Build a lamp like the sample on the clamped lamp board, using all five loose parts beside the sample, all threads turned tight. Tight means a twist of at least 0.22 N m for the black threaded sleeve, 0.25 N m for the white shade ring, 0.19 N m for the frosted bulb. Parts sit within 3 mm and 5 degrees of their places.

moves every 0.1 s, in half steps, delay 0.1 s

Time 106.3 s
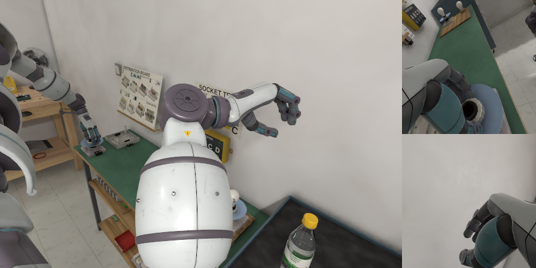C527 R550556371571565525562424521025t521535653i530580655m506581655e495606256 L333678560501600502414500551047t523477654i534410654m508410654e281544507

L504500498499574499500e532536521
L501500499499580499500
L501500499497594500500t501480496
L504500498499606501500t501489498i499504499m500504499
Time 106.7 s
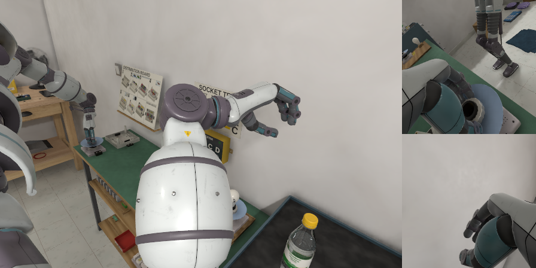C527 R550556371572565525562424521025t521535653i530580655m506581655e495606256 L333678560502600501462500592047t523477654i534410654m509409654e290550512

L504500498499610501500t501499500i500501500m500501500
L504500498499594501500t500501500i499500500m500499500
L503500500499560501500t499501500i500499500
L500500500499528501500t499501500m500499500
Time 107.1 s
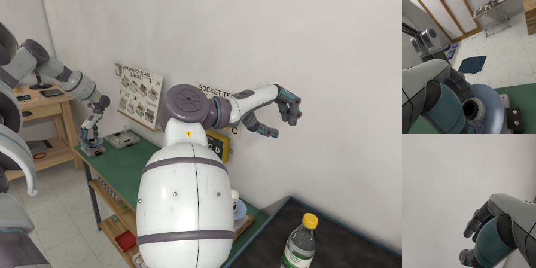C527 R551557371571565525562424521025t521535653i530580655m506581655e495606256 L333678560501600499535501594049t525478654i534408654m509409654e306546516

Lt499501500i500499500m500499500
Lt498504500i500496500m500496500
Lt497505500i500494500m500494500
hold
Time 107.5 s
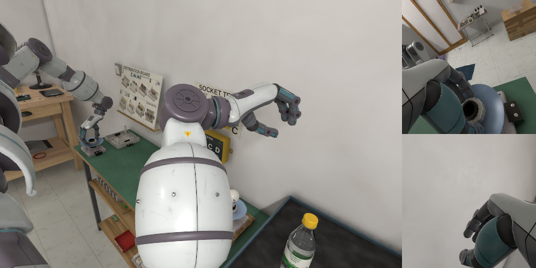C527 R550556371571565525562424521025t521535653i530580655m506581655e495606256 L333678560501600498546502589053t524480654i534407654m509407654e309545516

Lt498501499
L500500500500496500500
L500500500500460500500t500499500m500499501
L500500500500420500500t500499500
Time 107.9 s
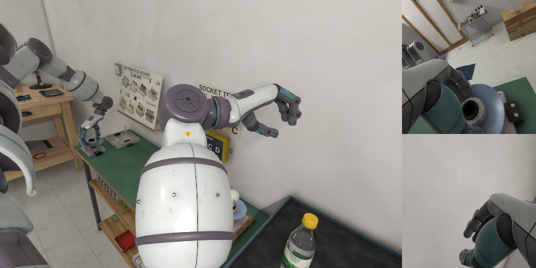C527 R550556371571565525562424521025t521535653i530580655m506581655e495606256 L333678559501600498545502589061t522483653i534402654m509402654e309546516

L497498500501398499500
L497498500501394499500
L499498499500404500500
L500498497499420499500e428502472
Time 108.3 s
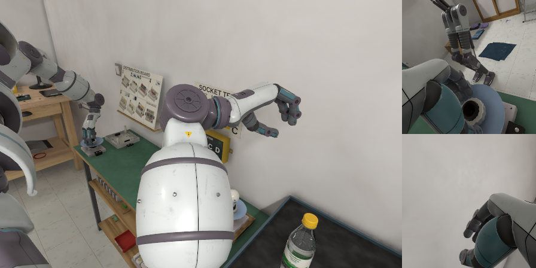C527 R550556372571565525562424521025t521535653i530580655m506581655e495606256 L333677560501600500480500598061t522483653i534402654m509401655e296550514

L501498499500428497500
L501500501501430499500e436490469
L500500500501430499500
L500498500500432497500
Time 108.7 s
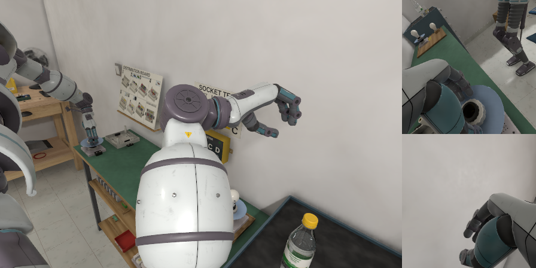C527 R550557371571565525562424521025t521535653i530580655m506581655e495606256 L333677559500600500431500572061t522483653i534402654m509401655e282549508

L501500499500426497500
L501500499501416499500
L503498500501406499500
L500498500500398500500
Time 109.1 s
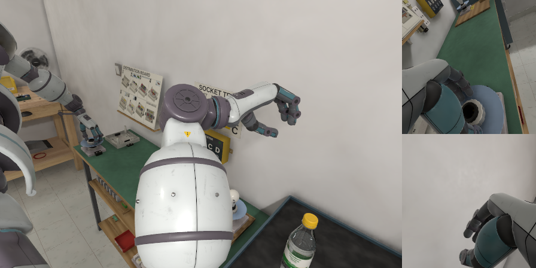C527 R550556371571565525562424521025t521535653i530580655m506581655e495606256 L334677559501600500403501525061t522483653i534402654m509401655e274542502

L499500499500400500500
L497500497503414500500
L499500499503426500500
L499502499500430500500
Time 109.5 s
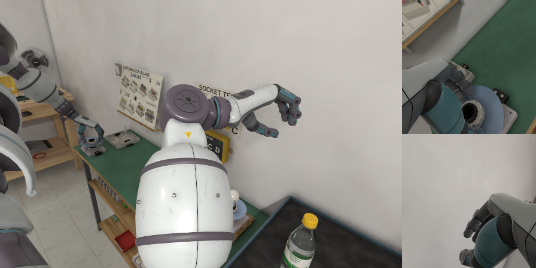C527 R550557371571565525562424521025t521535653i530580655m506581655e495606256 L334677559500600500410500456061t521483653i534402654m509401655e268534495

L500502500500428500500e453524474
L500500500501426501500
L501498501503420500500
L503498500501408501500e483544501
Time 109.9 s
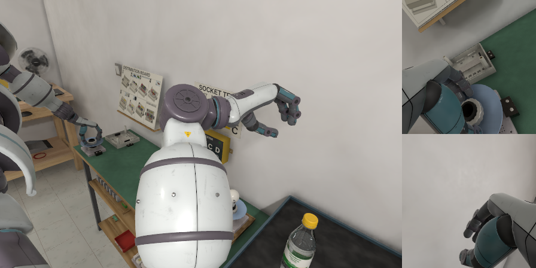C527 R550556371571565525562424521025t521535653i530580655m506581655e495606256 L333677559500600500439500420061t521483653i534402654m509401655e259538490

L503500503501398501500
L501500501501394501500
L501500501500392503500
L500502500500392503500
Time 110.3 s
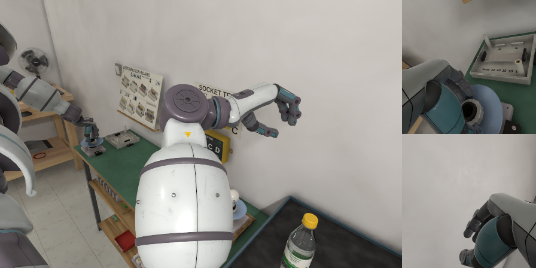C527 R550556371571565525562424521025t521535653i530580655m506581655e495606256 L334677560501600500504500400061t521483653i534402654m509401655e257549492

L500504500500392503500
L500502500499392504500
L501502499497392503500t500497500i500503500m500504499
L501502499497394503500t500495500i500505500m500505499
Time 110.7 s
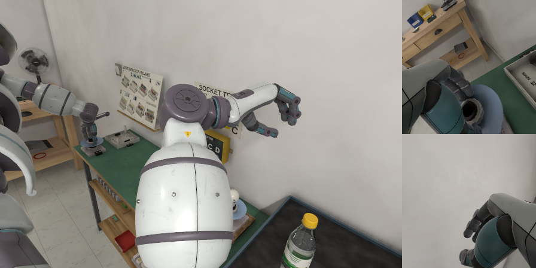C527 R550556371571565525562424521025t521535653i530580655m506581655e495606256 L333677560501600501581499441061t521483653i534402654m509401655e262571499

L501502499497410503500t500495500m500505500
L501502499499444504500t500496500i500505500m500504500
L501500499499474504500t500496500i500499500m500499500
L501500499
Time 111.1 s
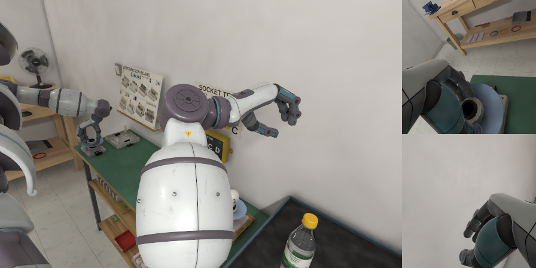C527 R550557372571565525562424521025t521535653i530580655m506581655e495606256 L333678560501600500600499500052t522478653i534406654m509405655e270587502

Lt500501500i499500500m500501500
L500500500500500500500t500496500i499504500m500504500
Lt500489498i499508499m500508498
Lt501483497i500510499m500509498
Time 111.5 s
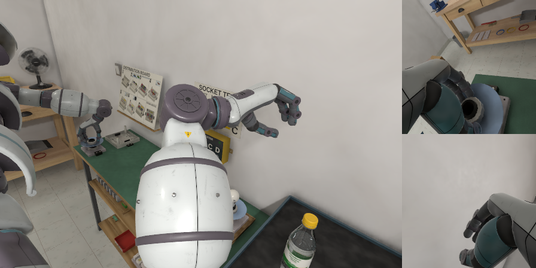C527 R550557371571565525562424521025t521535653i530580655m506581655e495606256 L334677559500600500600500504051t522477653i533406655m509405655e271589502

L500500500500520500500
L500500500500560500500t501483497i499509499m500509498
L500500500500592500500t501484497
L500500500501606499500
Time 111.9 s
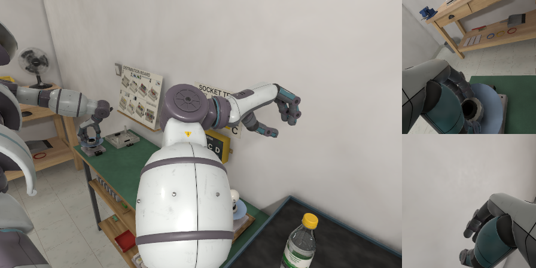C527 R550557371571565525562424521025t521535653i530580655m506581655e495606256 L333678560500600500599500484047t521475653i534408655m509407654e268585502

L500500500501608499500
L500500500501608499500
L501500501500606497500e472386469
L501500501500606497500
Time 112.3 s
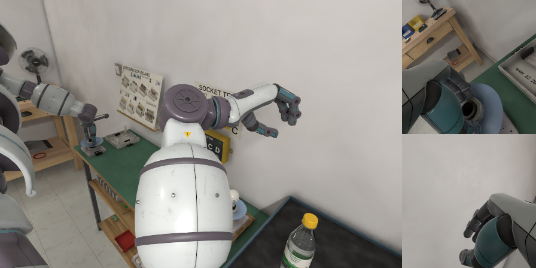C527 R550556371571565525562424521025t521535653i530580655m506581655e495606256 L333678559499600500558501419047t521475653i533408655m509407654e260563497

L501500501500608497500
L500500500500608497500
L501500501498604496500t504482497
L501500501498600496500
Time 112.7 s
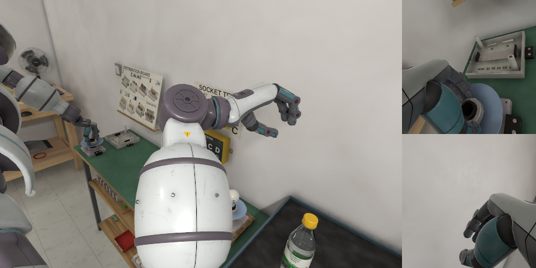C527 R550556371571565525562424521025t521535653i530580655m506581655e495606256 L333678559498600500482500402047t520476653i533409655m509407654e258544491

L503500500498594496500
L503500500498582496500
L504500501500572497500
L504500501499570499500
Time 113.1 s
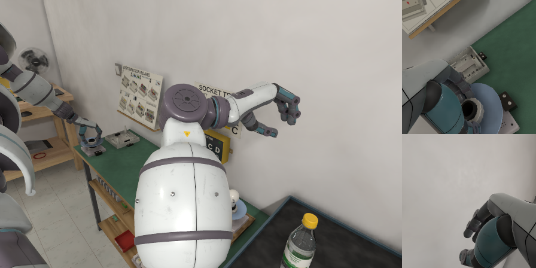C527 R550556371572565525562424521025t521535653i530580655m506581655e495606256 L333678559499600501424500435047t521476653i533409655m509408654e264535493

L506500500499580499500
L506500500499592499500e547522537
L506500500497598497500
L506502500497598500500
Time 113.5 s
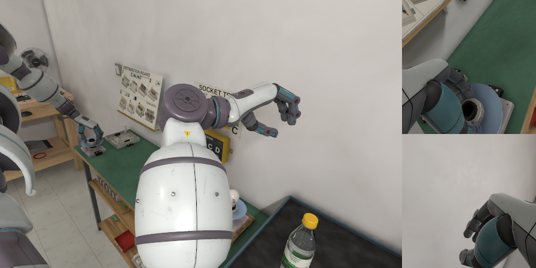C527 R550556371572565525562424521025t521535653i530580655m506581655e495606256 L333678560499600502400500490047t521477653i533410654m509409654e273536499

L504502498497590500500
L504500498497580500500
L504500498497574500500
L504502498497572500500
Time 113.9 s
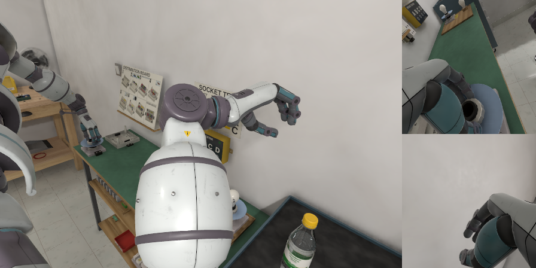C527 R550556371571565525562424521025t521535653i530580655m506581655e495606256 L333678560500600501416500555047t523478653i533410654m509409654e279546506

L504502498499572501500
L504502498499574501500
L504502498500586500500t500481497i500506499m500505499
L504502498499598499500t500485497i500505499m500504499
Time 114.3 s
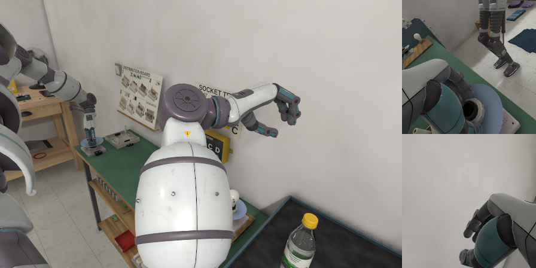C527 R550556371571565525562424521025t521535653i530580655m506581655e495606256 L333678560500600501457499590047t523477653i533410654m509409654e290550512

L504502498499604501500t500494500i500502500m500502500
L504502498499602501500t500501500i499500500m500500499
L504500498499574501500i499499500m500499500
L503502500500540503500t499501500
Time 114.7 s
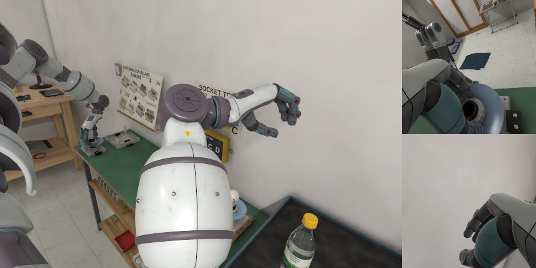C527 R550556371572565525562424521025t521535653i530580655m506581655e495606256 L333678560501600500521499598049t524478653i534410655m509409654e306546516

Li500499500m500498500
L501500501500504500500t498502500i500497500m500497500
L501500501500500500500t498504500i500493500m500494500
Lt497504500
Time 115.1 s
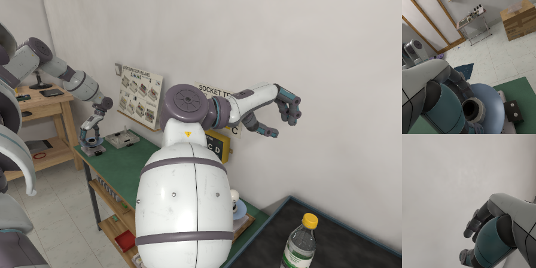C527 R550556371571565525562424521025t521535653i530580655m506581655e495606256 L333678559500600500547500588053t524481654i533407655m509407654e309545516

Lt498502500
Lt499500500i501499500
L500500500500496500500m500499500
L500500500500460500500
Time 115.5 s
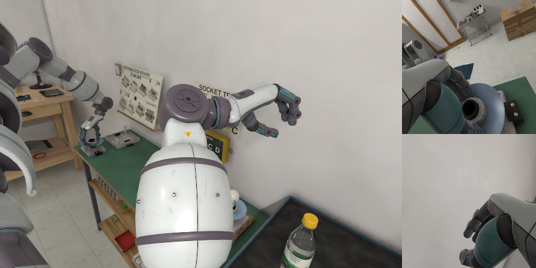C527 R550556371571565525562424521025t521535653i530580655m506581655e495606256 L334678559500600500546500589061t522483654i533401655m509402654e310545516

L500500500500418500500
L497500500500398500500
L497498500501396499500
L499496499500404497500
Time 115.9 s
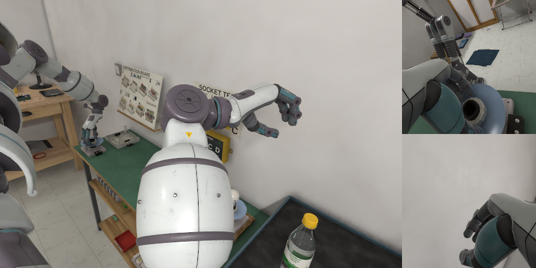C527 R550557371571565525562424521025t521535653i530580655m506581655e495606256 L334678559499600500499500600061t522483654i534402655m509402654e302548515

L500498497500414497500e421508474
L500498500500422497500
L501498501500426497500e436494472
L501502499500430497500
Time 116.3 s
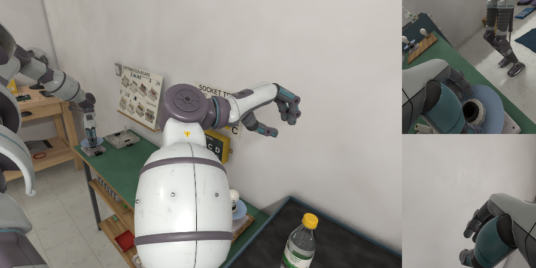C527 R550556371571565525562424521025t521535653i530580655m506581655e495606256 L333677559499600500439499579061t522483654i534402655m509402654e285549510

L501500499501430499500
L500500500501422499500
L500498500501414499500
L501500499501406499500
